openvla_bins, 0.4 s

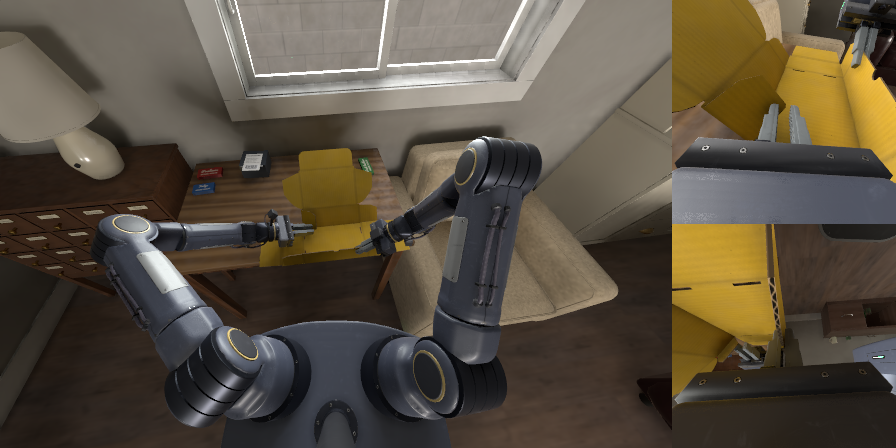R 81 88 773, -74 46 50, 13 82 -56, 3. L -99 21 846, 91 -5 42, 30 78 -55, 14. Base. Head 0 54. Camera 1504, 0 -58 -81

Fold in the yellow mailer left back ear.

128 128 128 128 128 128 0 127 128 127 128 128 128 33 128 128 128 128 128
